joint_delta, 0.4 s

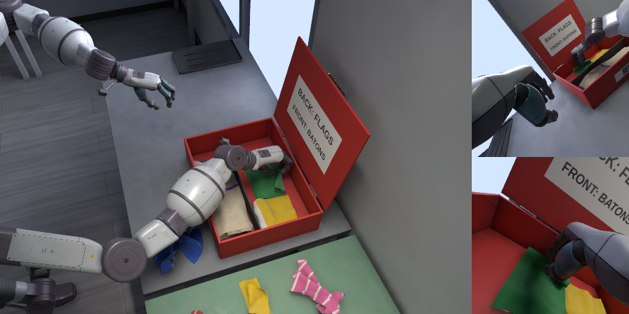R joints 89 17 -55 63 17 -51 45, 1053 -80 61, 33 1 -94, 94 1 33, 16, tips 21 40 153, 30 76 155, 6 76 154. L joints 122 70 -101 126 37 -45 64, 722 239 202, 33 -8 -94, -90 26 -34, 29, tips 21 -33 153, 30 -83 155, 6 -83 154. Torso joints 407. Base. Camera 629 -882 1254, 20 59 -78, 95 -32 0

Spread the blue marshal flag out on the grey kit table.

R481510513537406537556499i500499500m500501500 L500500500500500499500500t500500500i500501500m500501500
